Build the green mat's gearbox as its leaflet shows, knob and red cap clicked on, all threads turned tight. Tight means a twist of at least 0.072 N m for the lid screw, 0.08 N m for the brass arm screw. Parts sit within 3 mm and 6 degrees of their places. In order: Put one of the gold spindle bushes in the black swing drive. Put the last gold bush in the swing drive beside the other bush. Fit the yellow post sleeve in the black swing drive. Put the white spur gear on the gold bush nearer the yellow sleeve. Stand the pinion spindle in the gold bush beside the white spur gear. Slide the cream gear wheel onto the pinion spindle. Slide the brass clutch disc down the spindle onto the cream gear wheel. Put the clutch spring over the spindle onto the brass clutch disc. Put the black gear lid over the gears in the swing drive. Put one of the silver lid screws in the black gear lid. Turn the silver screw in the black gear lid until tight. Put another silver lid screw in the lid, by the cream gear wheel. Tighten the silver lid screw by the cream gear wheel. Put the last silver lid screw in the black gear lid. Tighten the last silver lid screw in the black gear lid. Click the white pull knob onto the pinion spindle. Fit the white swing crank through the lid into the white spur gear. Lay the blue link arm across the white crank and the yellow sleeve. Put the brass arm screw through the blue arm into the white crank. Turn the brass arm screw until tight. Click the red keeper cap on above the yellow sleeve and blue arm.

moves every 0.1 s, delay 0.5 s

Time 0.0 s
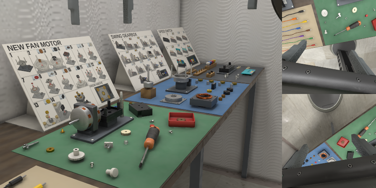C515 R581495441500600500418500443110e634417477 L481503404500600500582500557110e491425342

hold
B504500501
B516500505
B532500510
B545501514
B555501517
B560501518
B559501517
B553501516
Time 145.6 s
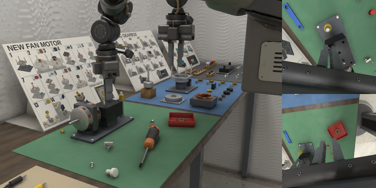C515 R530539486500600500591500459017e557446536 L474565477500600500528500404007e484469421

L501500499500547500500
L501500499500544499500e499502500
L500500499500542499500e499500499
L500500500500533500500e498504499
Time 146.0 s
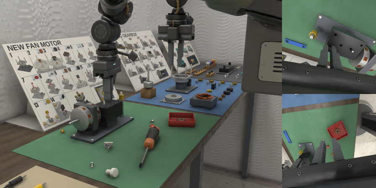C515 R530539486500600500591500459017e557446536 L474565477500600500456500410007e484469421

L500500500500523500500
L500500500500517500500
L500500500500515500500
L500500500500497500500
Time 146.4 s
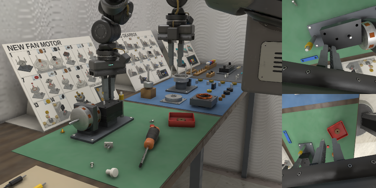C515 R530539486500600500591500459017e557446536 L474565477500600500411500454007e484468421

hold
hold
hold
hold
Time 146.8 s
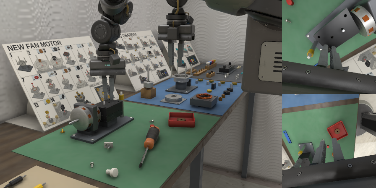C515 R530539486500600500591500459017e557446536 L474565477500600500401500488007e484469421

L500500500500518500500
L500500500500537500500e501497500
L500500500500550500500e500499499
L500500500500552500500e498504499
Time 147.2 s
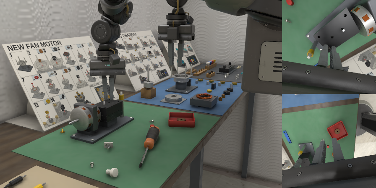C515 R530539486500600500591500459017e557446536 L474565477500600500401500485007e484469421

L500500499500552500500
L500500499500549500500e499501499
L500500499500533500500
hold
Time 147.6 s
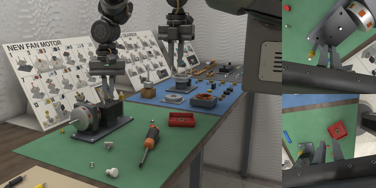C515 R530539486500600500591500459017e557446536 L474565477500600500400500506008e484468421

hold
hold
L501500500500500500510
L501500500500500500509
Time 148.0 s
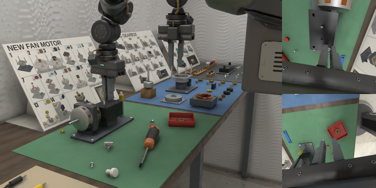C515 R530539486500600500591500459017e557446536 L474565477500600500425500566007e484468421

hold
hold
hold
hold
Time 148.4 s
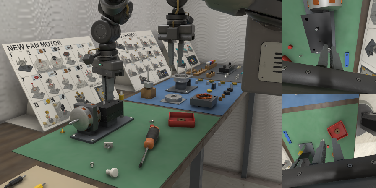C515 R530539486500600500591500459017e557446536 L474565477500600500434500575007e484469420

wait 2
L500494500
L500487500
L500476500
L500467499
L500462497500499500500
L500464492500497500500
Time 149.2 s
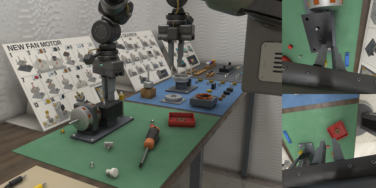C515 R530539486500600500591500459017e557446536 L474565477500600500434500575016e484469420

L500474483500494500500
L499486473500491499500
L498501460499486499500
L498513451499482500500
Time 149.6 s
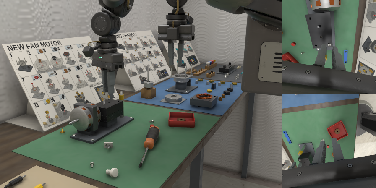C515 R530539486500600500591500459017e557446536 L474557477500600500434500575016e485464419

L499522444500479500500
L498525440500478500500
L498526439500477500500
L498526439500477500500
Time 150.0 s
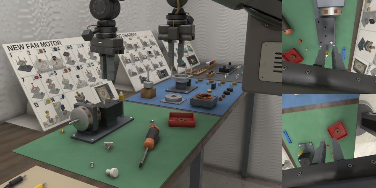C515 R530539487500600500591500459017e557446536 L475547472500600500429499571016e482456413

L499526440500478499500
L499526440499478499500
L499526439499478499500
L499525440500478500500
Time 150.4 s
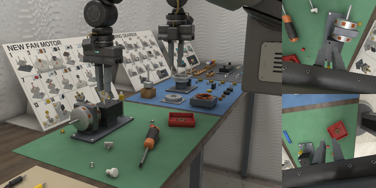C515 R530539486500600500591500459017e557446536 L473553452500600500414499551016e471458396

L499525442500479500500
L499523447500480500500
L499518459499485500500
L499511472499490500500e500506476
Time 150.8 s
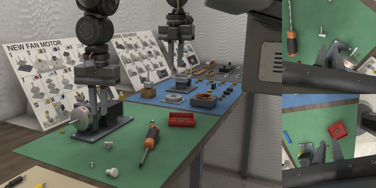C515 R530539486500600500591500459017e558446536 L472563429500600500403500523016e462465376

L500505487499495500500e500501489
Le500499496
L501501500
L500500500
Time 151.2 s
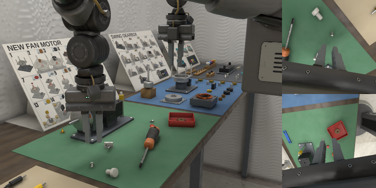C515 R530539486500600500591500459017e558446536 L472573408500600501400500495016e459473356

hold
L500506500
L500517501500501500500
L500524502
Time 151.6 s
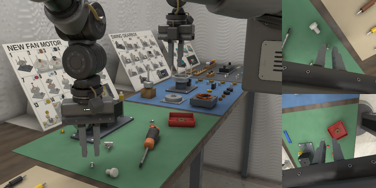C515 R530539486500600500591500459017e557446536 L471576400500600500401500486016e459475350

L500522502
L500515501
hold
L500502500
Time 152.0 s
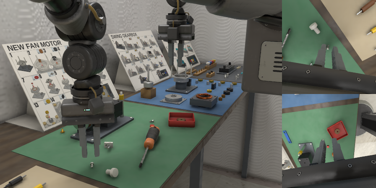C515 R530539486500600500591500459017e557446536 L471576400500600500401500486016e459475350

hold
L500500500500500500484
hold
hold
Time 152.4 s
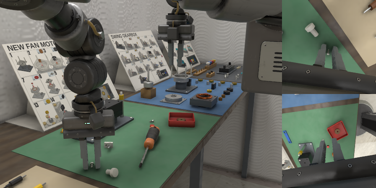C515 R530539486500600500591500459017e557446536 L471584401500600499401500487016e458481352

hold
hold
hold
hold
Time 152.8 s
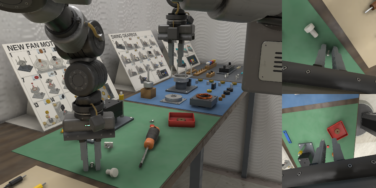C515 R530539486500600500591500459017e557446536 L471585401500600500401500487016e458482352

hold
R494499497498500502500 L503487510504504500500
R485498493494500505500 L506474523507507499500
R471496486488500511500 L509464540512512498500e502479501
R459495481483500515500 L513465551515516498500e502482506
R447493476479500519500 L514464559519518499500e502486506
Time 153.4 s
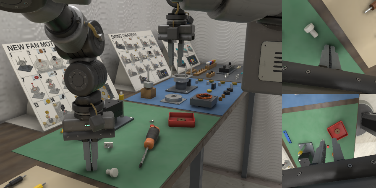C515 R530539486500600500591500459017e557446536 L471585401500600500401500487002e458482352

R442491474477500521500 L515464560520518500500
R442489473477500521500 L514463559520518500500
R447490476479500520500 L515463559520518501500
R460492482484500516500 L514463559520517503500
